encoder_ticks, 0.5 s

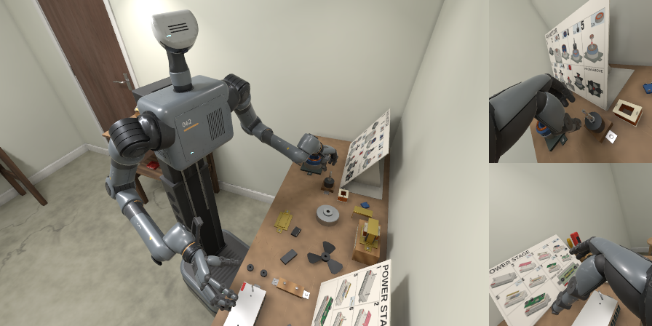R joints -38 14 2 121 -142 6 -137, 462 -240 211, 77 50 -39, 61 -76 22, 96, tips 17 -13 122, 29 106 123, 6 107 125, -18 107 121. L joints -18 31 -8 117 -18 -94 95, 398 461 140, 9 13 -99, -14 -98 -14, 36, tips 17 -21 124, 26 -73 124, 6 -73 125, -13 -40 67. Torso joints 779. Base. Camera 746 -434 897, -56 55 -62, 74 67 -7
1621,2207,2075,3426,432,2112,489,96,17,-13,122,29,106,123,6,107,125,-18,107,121,1846,2404,1961,3385,1848,983,3127,36,17,-21,124,26,-73,124,6,-73,125,-13,-40,67,779,0,0,2048

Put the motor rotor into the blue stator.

1621,2207,2075,3425,432,2111,489,96,17,-13,122,29,106,124,6,107,125,-18,107,121,1875,2395,1929,3276,1835,1053,3175,36,17,-20,124,26,-73,124,6,-73,125,-13,-41,67,779,0,0,2048
